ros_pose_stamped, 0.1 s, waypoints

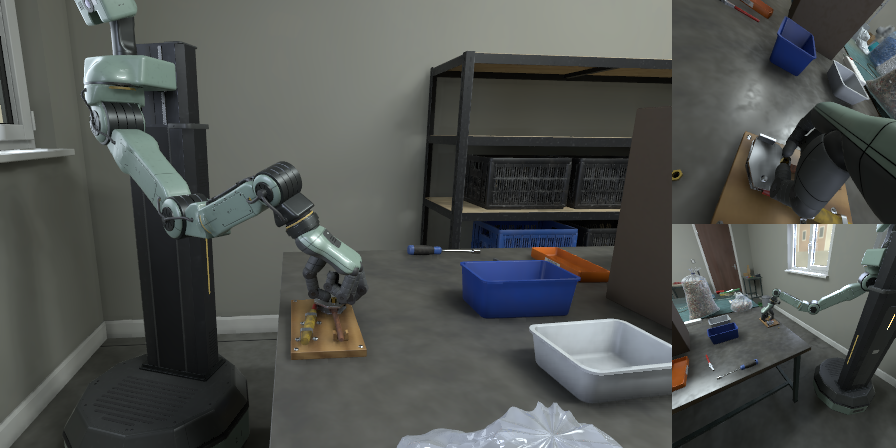R 330 704 30, -4 -10 -99, -11 99 -9, 5, tips 22 39 128, 24 72 130, 8 54 76, -13 51 68. Base. Camera 1058 903 361, -94 -26 -22, -26 96 1
pose: {position: {x: 0.3300, y: 0.7041, z: 0.0304}, orientation: {x: 0.054, y: -0.997, z: 0.048, w: 0.023}}
gripper: {position: 0.0049}
thumb: {thumb_x: 0.0224, thumb_y: 0.0391, thumb_z: 0.1282}
index: {index_x: 0.0241, index_y: 0.0723, index_z: 0.1302}
middle: {middle_x: 0.0078, middle_y: 0.0538, middle_z: 0.0763}
ring: {ring_x: -0.0134, ring_y: 0.0515, ring_z: 0.0676}
base: {forward: 0.0000, left: 0.0000, turn_left: 0.000}

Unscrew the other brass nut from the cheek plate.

pose: {position: {x: 0.3306, y: 0.7031, z: 0.0303}, orientation: {x: -0.098, y: -0.994, z: 0.051, w: 0.011}}
gripper: {position: 0.0048}
thumb: {thumb_x: 0.0224, thumb_y: 0.0388, thumb_z: 0.1283}
index: {index_x: 0.0243, index_y: 0.0727, index_z: 0.1301}
middle: {middle_x: 0.0078, middle_y: 0.0522, middle_z: 0.0852}
ring: {ring_x: -0.0134, ring_y: 0.0483, ring_z: 0.0754}
